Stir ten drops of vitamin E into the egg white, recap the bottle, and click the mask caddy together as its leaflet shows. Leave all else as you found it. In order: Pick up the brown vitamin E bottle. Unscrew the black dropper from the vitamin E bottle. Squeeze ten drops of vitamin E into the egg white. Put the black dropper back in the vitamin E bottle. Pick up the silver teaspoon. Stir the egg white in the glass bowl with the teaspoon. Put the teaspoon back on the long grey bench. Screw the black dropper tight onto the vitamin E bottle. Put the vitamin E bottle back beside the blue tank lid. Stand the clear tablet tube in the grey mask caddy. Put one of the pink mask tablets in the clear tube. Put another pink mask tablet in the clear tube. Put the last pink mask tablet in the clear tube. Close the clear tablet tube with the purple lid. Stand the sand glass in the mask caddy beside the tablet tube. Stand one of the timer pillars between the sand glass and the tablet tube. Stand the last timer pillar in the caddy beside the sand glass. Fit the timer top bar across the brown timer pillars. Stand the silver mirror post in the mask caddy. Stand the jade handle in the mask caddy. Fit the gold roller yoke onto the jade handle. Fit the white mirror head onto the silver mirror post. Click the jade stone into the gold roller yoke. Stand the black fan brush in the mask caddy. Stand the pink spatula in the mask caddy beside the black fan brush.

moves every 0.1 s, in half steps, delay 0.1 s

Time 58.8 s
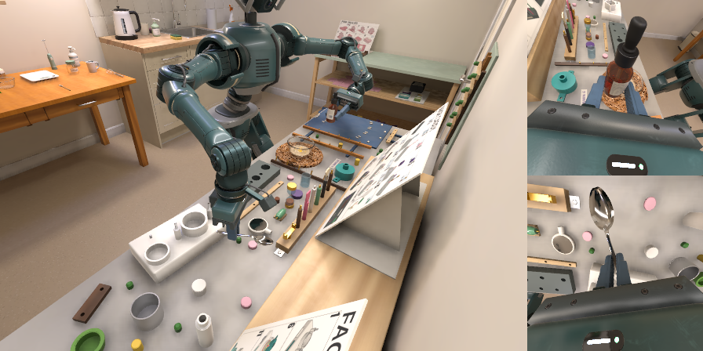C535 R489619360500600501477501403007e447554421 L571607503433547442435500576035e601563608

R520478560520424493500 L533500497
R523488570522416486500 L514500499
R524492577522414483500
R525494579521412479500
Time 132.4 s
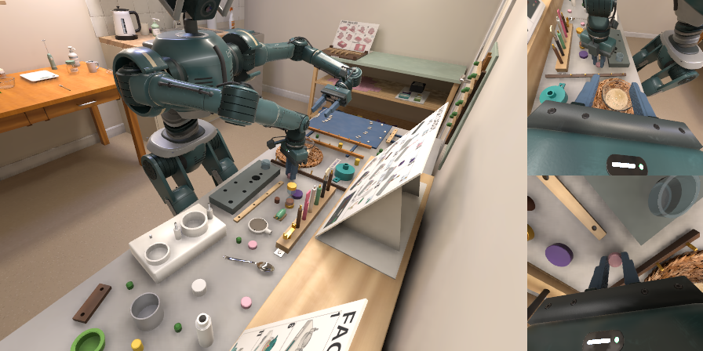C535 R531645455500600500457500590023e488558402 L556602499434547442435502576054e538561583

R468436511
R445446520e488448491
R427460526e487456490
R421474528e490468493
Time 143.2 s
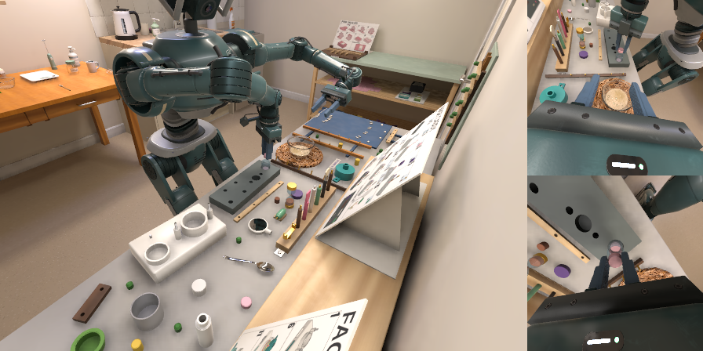C535 R508631463500600500457500590023e485543400 L556602499434547442435502576054e538561583

hold
hold
R499502498
R499506498
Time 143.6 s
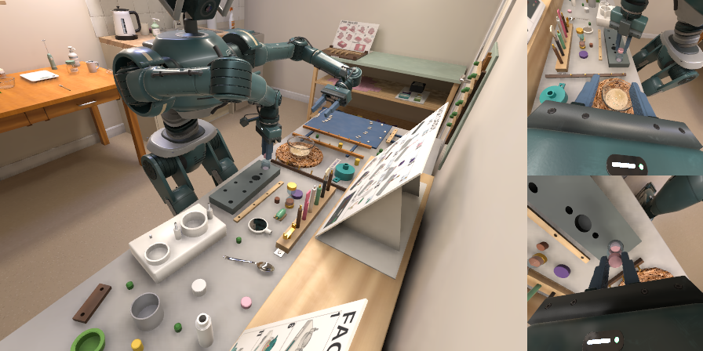C535 R508631463500600500457500590023e485543400 L556602499434547442435502576054e538561583

R497510500
R497510500
R496510501e502498506
R497512500
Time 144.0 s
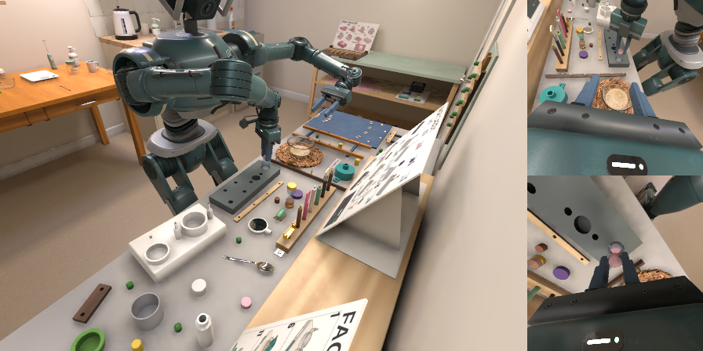C535 R508632463501600500457500590023e485544400 L556602499434547442435502576054e538561583

R499512498
R500510500
R498510501
R498510501
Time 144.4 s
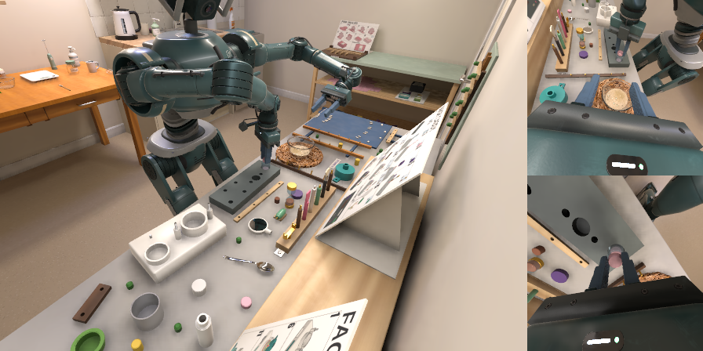C535 R507635463500600500457500590023e485545400 L556602499434547442435502576054e538561583

R500508500
R500500500
hold
hold
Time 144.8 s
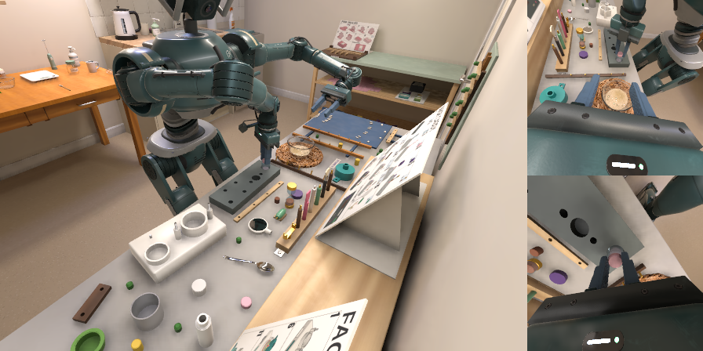C535 R507636463501600500457500590023e486545401 L556602499434547442435502576054e538561583

hold
hold
hold
R500500500500500500510
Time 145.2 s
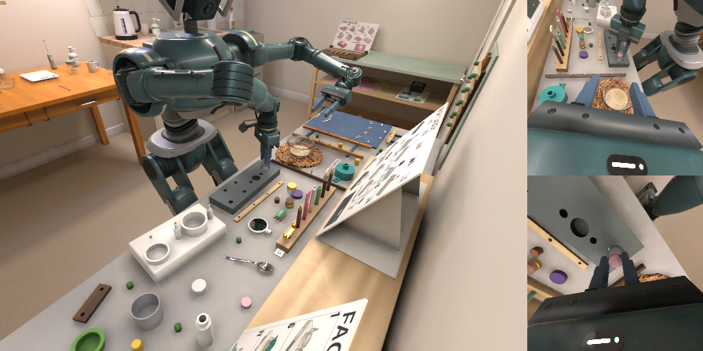C535 R507636463500600500457500590023e486545401 L556602499434547442435502576054e538561583

R502500499
hold
hold
hold
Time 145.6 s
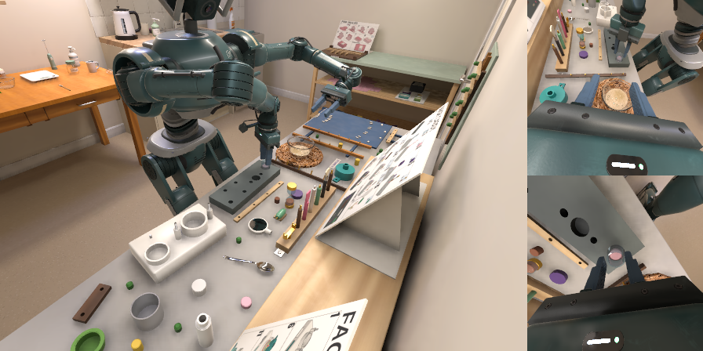C535 R507636463500600500457500590033e486545400 L556602499434547442435502576054e538561583

R500490500
R500476500500500500515
R499468478497492500500
R496468442494480499500
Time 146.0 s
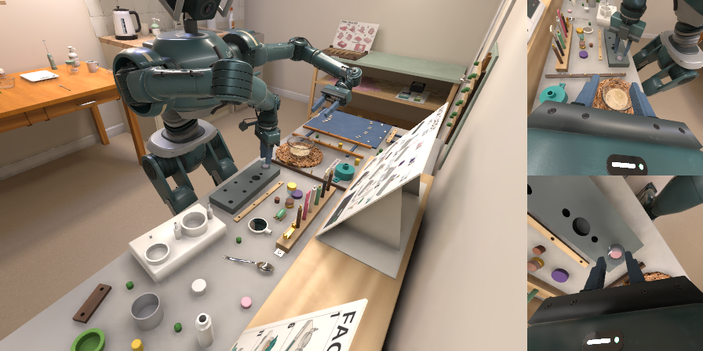C535 R507634463500600500457500590039e485544400 L556602499434547442435502576054e538561583

R493472415493472498500
R493478405492468496500
R493480402490466497500
R492478400489466498500
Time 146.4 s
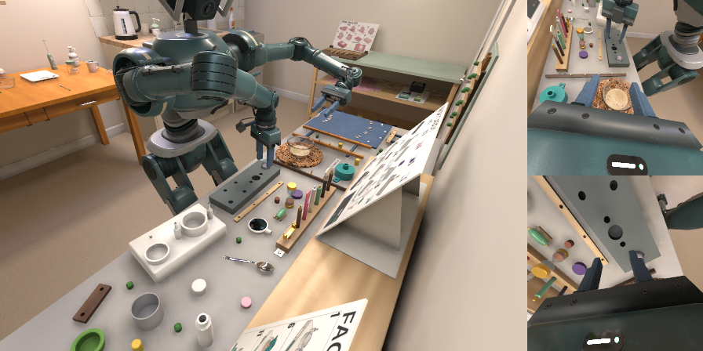C535 R506627447503600495440506580048e476538388 L556602499434547442435502576054e538561583

R492478400490466500500e437476450
R493480402490466500500
R494480399488464501500
R494480399488464501500
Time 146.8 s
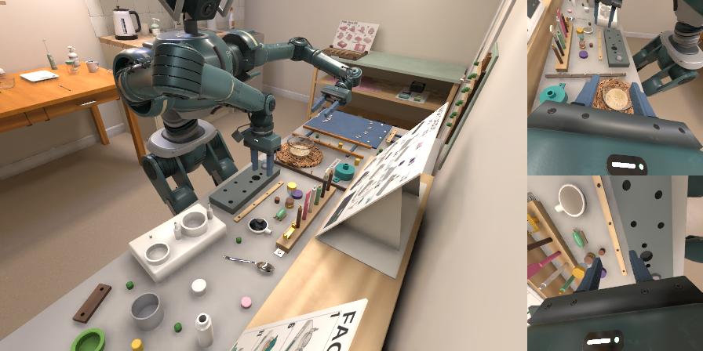C535 R504622424506599489421512561048e461534376 L556602499434547441435502576054e538562583

R494478399488466501500
R492478400487466502500e431490469
R493480402487466502500e433488475
R495478401487466502500
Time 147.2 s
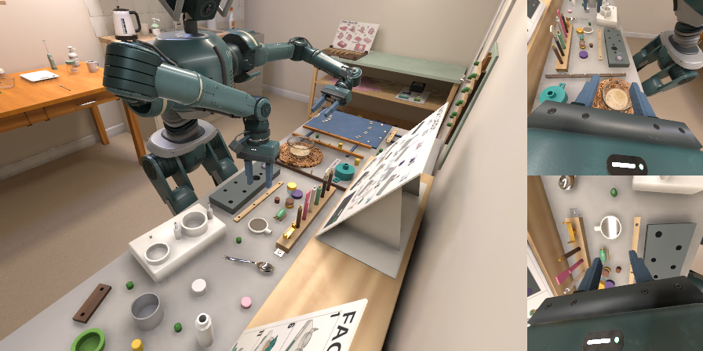C535 R502618402509598482408515536048e446532368 L556602499434547441435502576054e538561583

R494478399487466502500e432516474
R492480400488466504500e435528474
R492480400486468505500
R493478402486468505500e446522485
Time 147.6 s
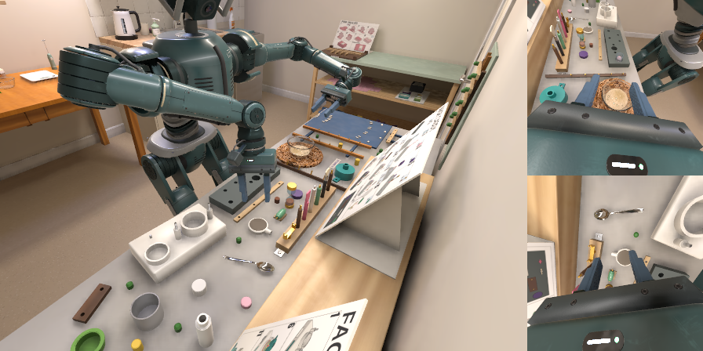C535 R501613380512596476402515510048e430535362 L556602499434547442435502576054e538561583

R492478400486466505500e448528487
R492480400485466506500
R493478402485468506500
R495478401485468506500
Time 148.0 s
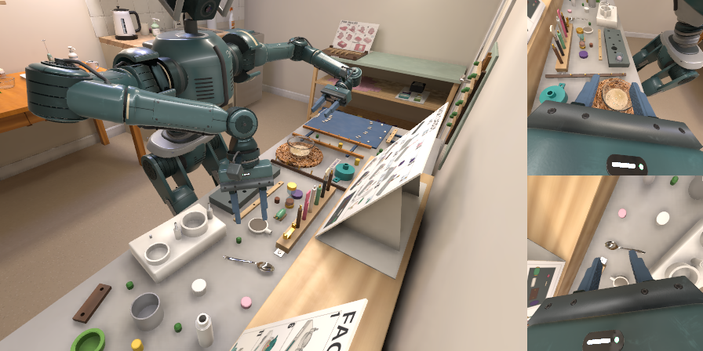C535 R499608357515594469402510483048e419540360 L556602499434547442435502576054e538561583

R494486406486468508500
R494498419486470508500
R495530441489478506500e491526494
R498566464494490502500e504538492
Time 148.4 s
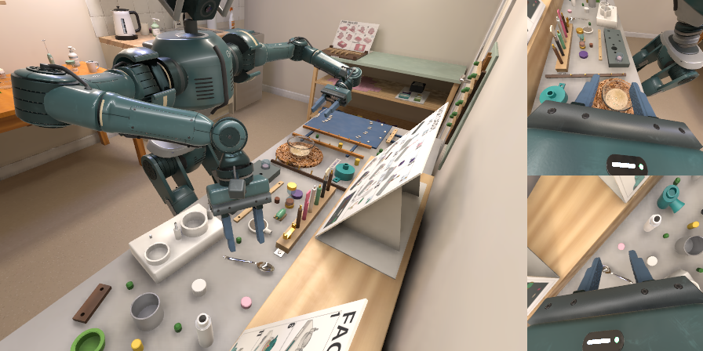C535 R497605337518591463408502460048e414542359 L556602499434547442435502576054e538561583

R498590481e512534493
R498600494e518534494
R500594500e518544494
R500584503
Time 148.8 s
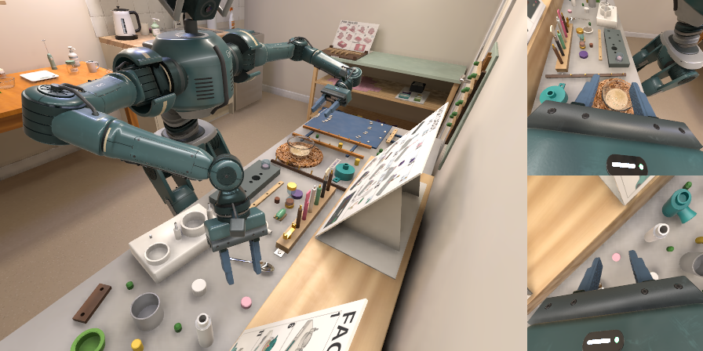C535 R497623332518591462410499456048e416550358 L556602499434547442435502576054e538561583

R498564501
R500544500
R500524500
hold
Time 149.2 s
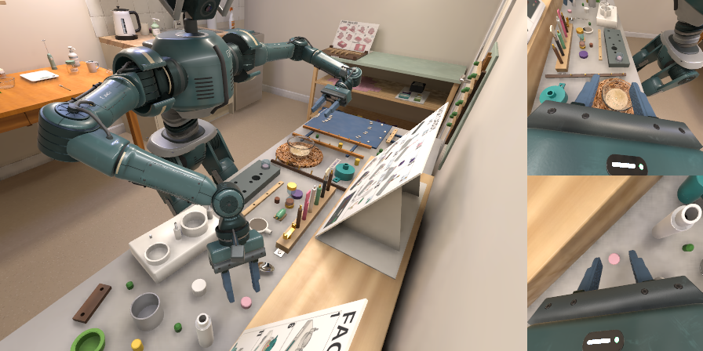C535 R497638332518591462410500456048e419556357 L556602499434547442435502576054e538561583

hold
hold
hold
R504508499500500500489
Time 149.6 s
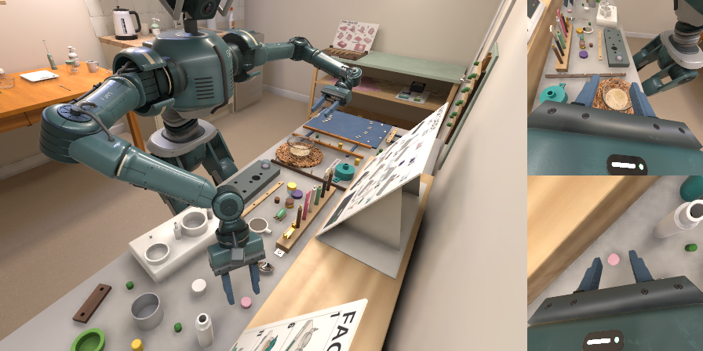C535 R497639332518591462410500456048e419557357 L556602499434547442435502576054e538561583

R509516498
R510524497
R509530496
R505530496
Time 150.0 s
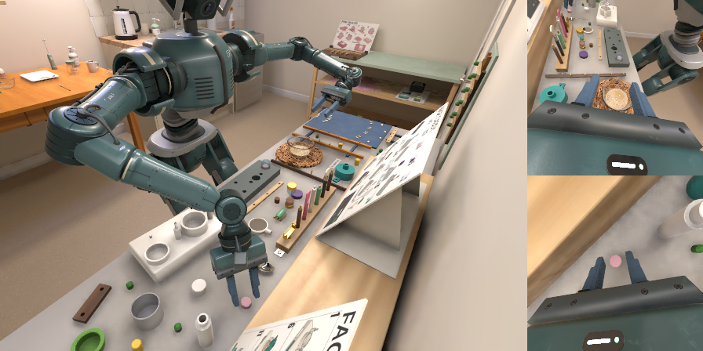C535 R498642332518591462410500456037e421558357 L556602499434547442435502576054e538561583

R502520499
R500510500
hold
R500500500
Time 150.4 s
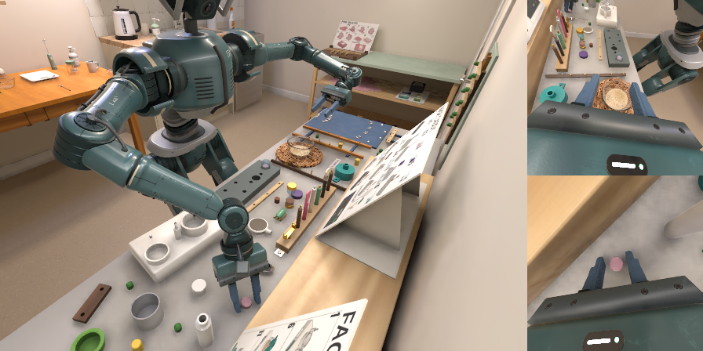C535 R499647331518591462410500456037e424560357 L556602499434547442435502576054e538561583

R500500500500500500463
hold
hold
hold
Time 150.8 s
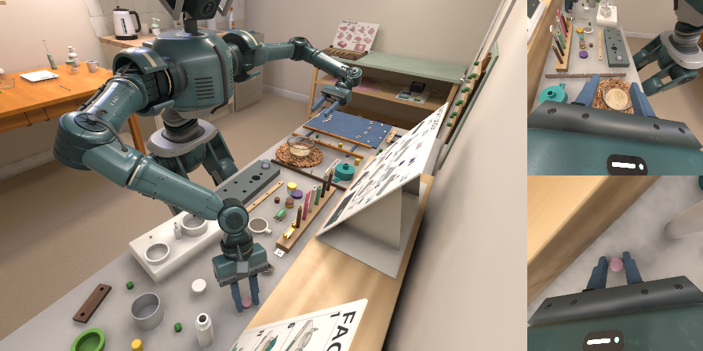C535 R499647331518591462410500456025e424560357 L556602499434547442435502576054e538561583

hold
hold
R500484500
R500462500
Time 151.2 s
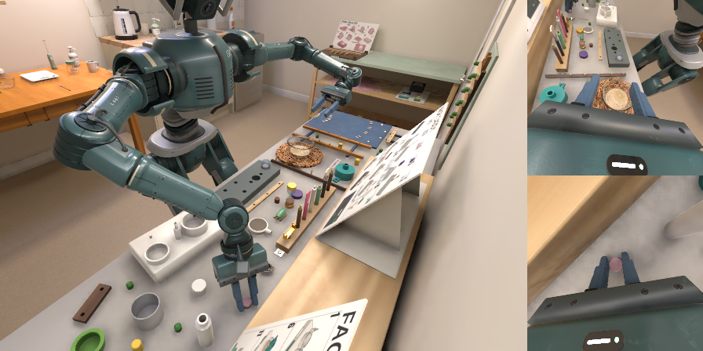C535 R499647331518591462410500456023e424560357 L556602499434547442435502576054e538561583

R500434500
R501412502
R501400502
R502400506e482462503
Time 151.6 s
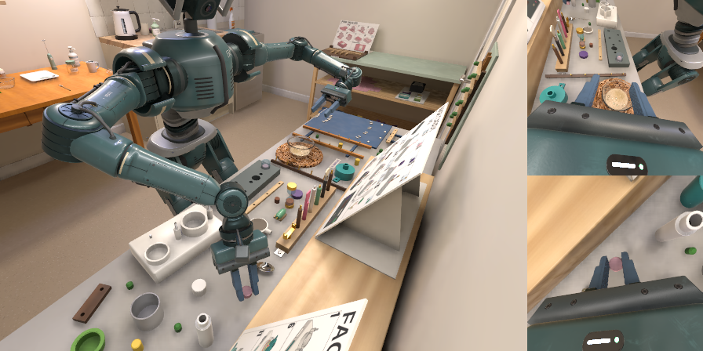C535 R499633331519590462410500456023e419555357 L556602499434547442435502576054e538561583

R501418524502494503500e488466504
R503438548504484505500
R507464572504474505500
R509486594505468506500
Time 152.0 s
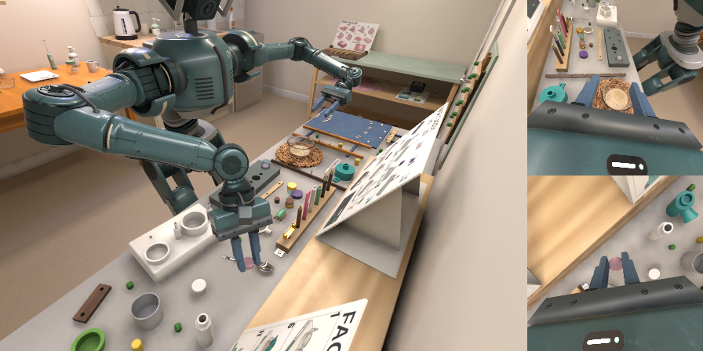C535 R500615337519591464413499451023e415548358 L556602499434547442435502576054e538561583

R509498604505466506500
R507500605506464505500
R508500607506464505500e517486502
R508500607505464504500
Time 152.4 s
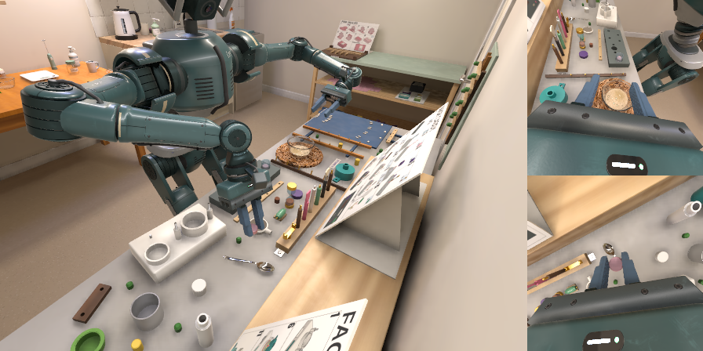C535 R501613359523593473428497430023e416547358 L556602499434547442435502576054e538561583

R510502606505464504500
R507506605505464504500
R508510607506464501500
R508514607504464499500e548494507
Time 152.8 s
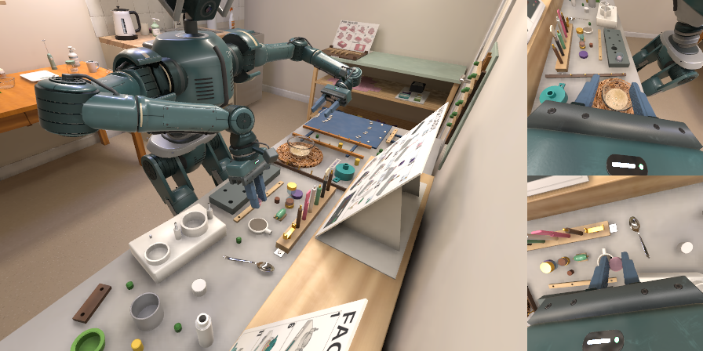C535 R503613382527595483450498413023e423545359 L556602499434547442435502576054e538562583

R509514604503464498500e553490510
R508514607503464498500
R508516607503464498500
R507516605503464498500
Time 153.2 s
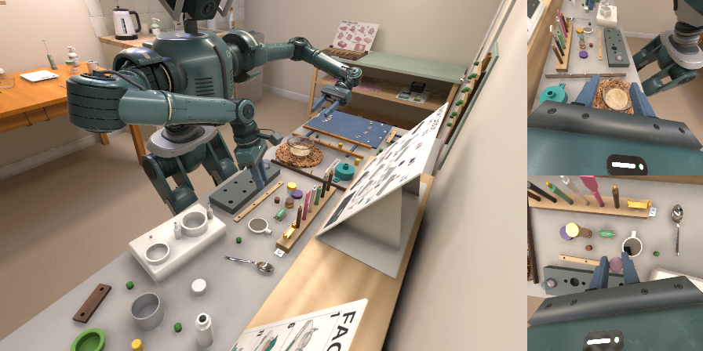C535 R505617406531595493476500403023e435543361 L556602499434547442435502576054e538561583

R507516605502464496500
R508514607504464495500
R508514607502464493500
R507514605502464493500e574508542
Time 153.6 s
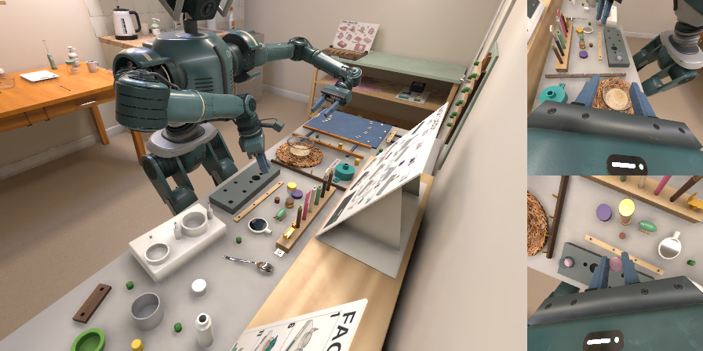C535 R507620430534594503504502400023e452545367 L556602499434547442435502576054e538561583

R507514605501464492500
R507516602501466492500
R507518592501468492500
R505520576501474492500
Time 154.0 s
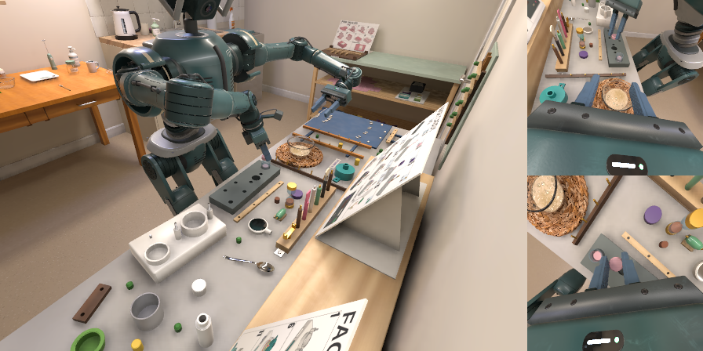C535 R509624453537592514531501405023e469548378 L556602499434547442435502576054e538561583

R502526546502486496500
R502528516502494499500
R500518503
R500506500
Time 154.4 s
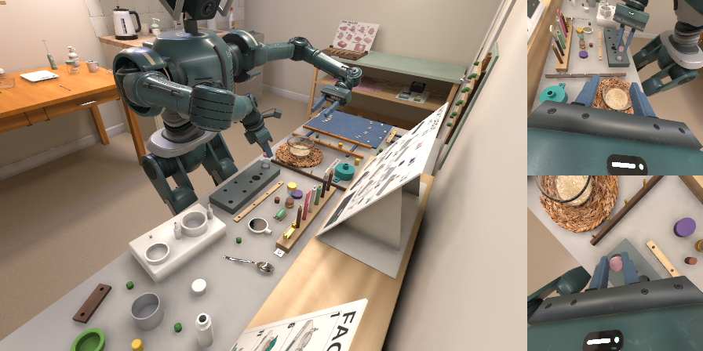C535 R510629465538591519543501410023e476554384 L556602499434547442435502576054e538561583

hold
hold
hold
R499502498
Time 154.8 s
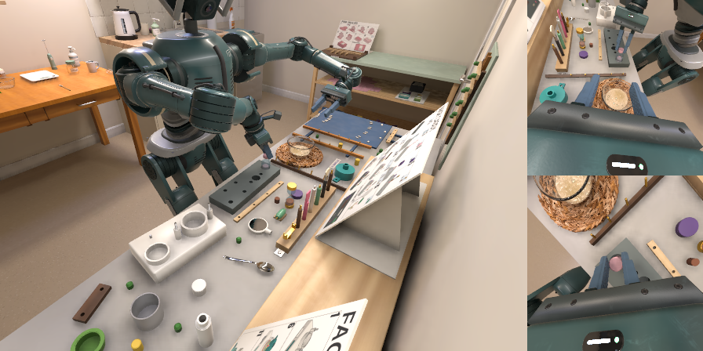C535 R510630465538590519544501410023e476554384 L556602499434547442435502576054e538561583

R499508498
R500512500
R500512503
R498510501
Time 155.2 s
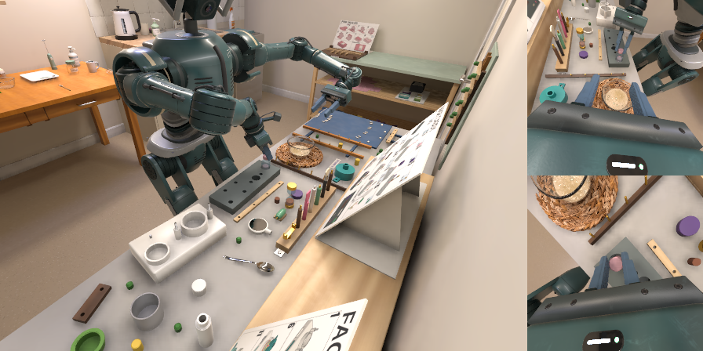C535 R510631464538590519544501410023e476556384 L556602499434547442435502576054e538561583

R500510500
R500510500
R500512500
R500512500
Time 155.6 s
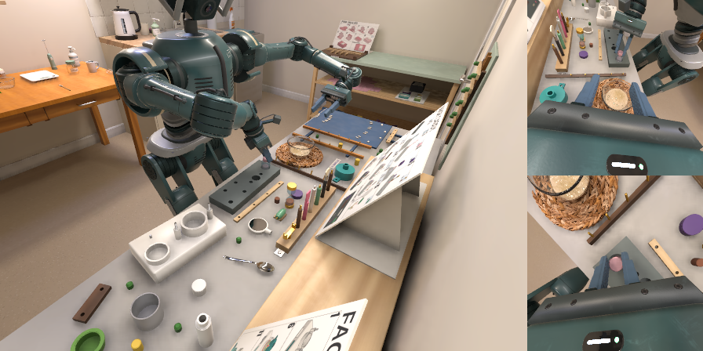C535 R510634465538590519543501410023e477558385 L556602499434547442435502576054e538561583

R498510501
R500500500
hold
hold
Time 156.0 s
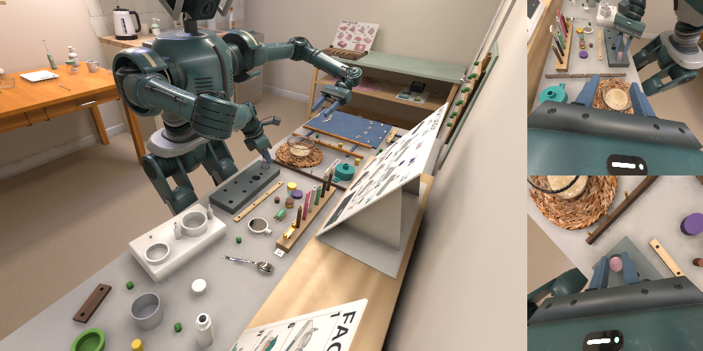C535 R510635465538590519543501410023e477558385 L556602499434547442435502576054e538561583

hold
hold
hold
R500500500500500500510
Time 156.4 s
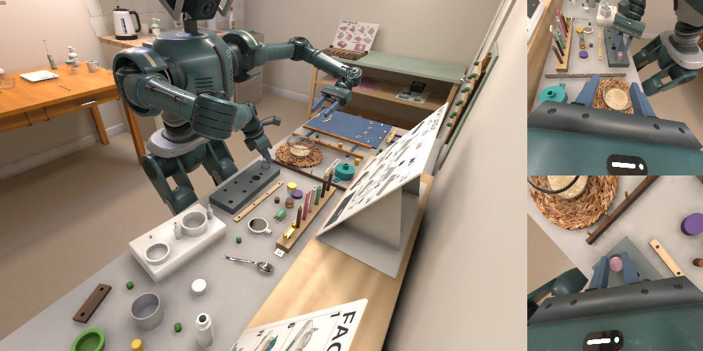C535 R510635465538590519543501410023e477558385 L556602499434547442435502576054e538561583

hold
hold
hold
hold
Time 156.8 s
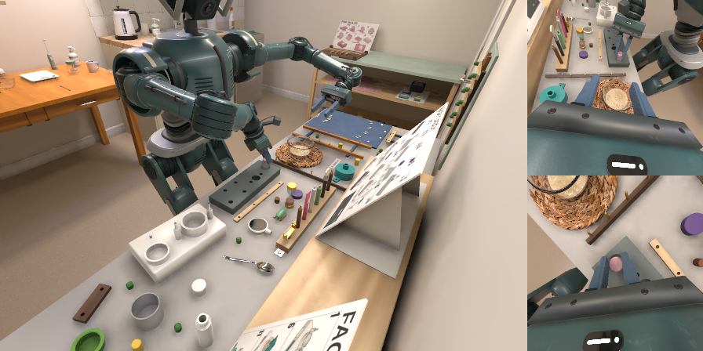C535 R510635465538590519543501410023e477558385 L556602499434547442435502576054e538561583

hold
hold
R498488501
R499472498500502500519
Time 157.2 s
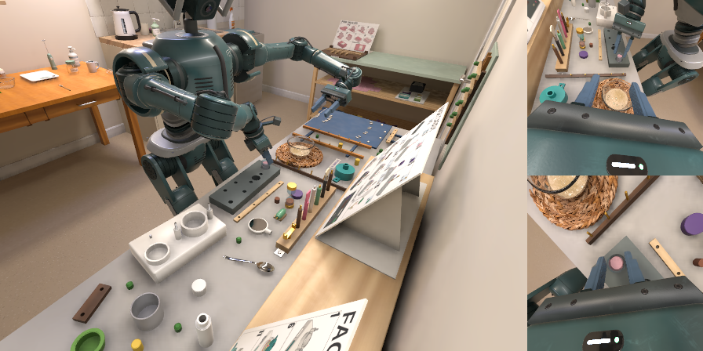C535 R510635465538590519543501410033e477558385 L556602499434547442435502576054e538561583

R509466473500508507500
R524468442498516517500
R531472421497522522500
R533476415498524524500
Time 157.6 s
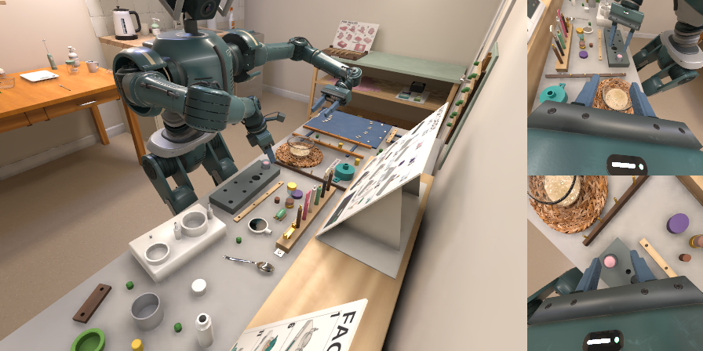C535 R512628458534593516537503407052e473552381 L556602499434547442435502576054e538561583

R534478412497526525500
R534478412495528524500
R534480412494528525500
R532484410493526523500
